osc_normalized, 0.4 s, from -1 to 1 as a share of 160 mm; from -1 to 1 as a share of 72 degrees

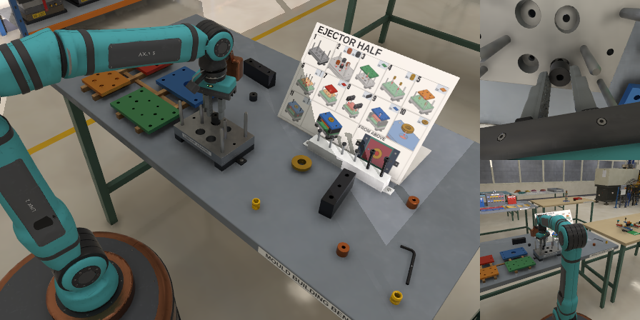R 549 -14 84, 0 0 -100, -46 89 0, 26. Base. Camera 14 -788 793, 46 56 -69, 78 -62 1

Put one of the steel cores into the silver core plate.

[-0.003, 0.006, -0.086, -0.005, 0.006, -0.007, 1.00, 0.000, 0.000, 0.000]
